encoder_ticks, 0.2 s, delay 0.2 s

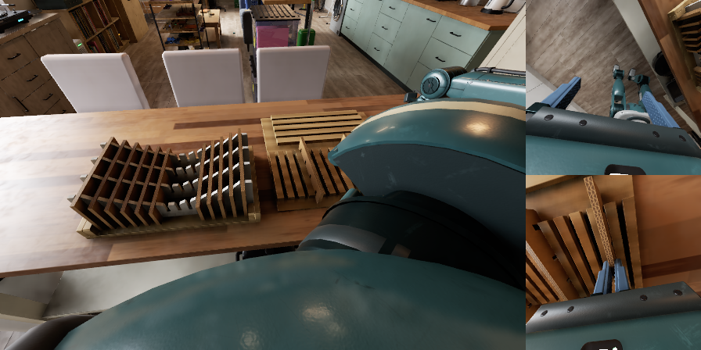R joints 81 129 -98 101 93 -75 10, 114 -638 54, 0 1 -100, -63 -77 0, 7. L joints 126 62 -91 123 121 -106 65, 318 243 295, 0 0 -100, 0 -100 0, 110. Torso joints 456. Base. Head -46 49. Camera 84 -56 466, 46 -47 -75, -72 -70 0
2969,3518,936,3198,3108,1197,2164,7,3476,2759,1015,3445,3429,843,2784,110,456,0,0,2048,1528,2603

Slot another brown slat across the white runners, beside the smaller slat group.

2963,3522,959,3200,3115,1180,2163,0,3476,2759,1015,3445,3429,843,2784,110,456,0,0,2048,1529,2603
